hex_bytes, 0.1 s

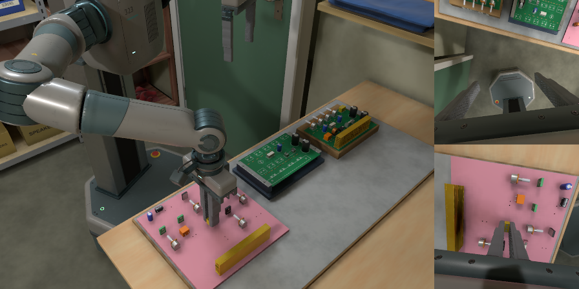R -31 710 590, 0 100 0, -64 0 77, 11. L 52 488 1033, 0 100 0, -47 0 -88, 128. Base. Camera 753, -2 64 77, 100 2 0

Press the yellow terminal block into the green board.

7AB81177F7FF80073DFFF800800800800800800000800800800
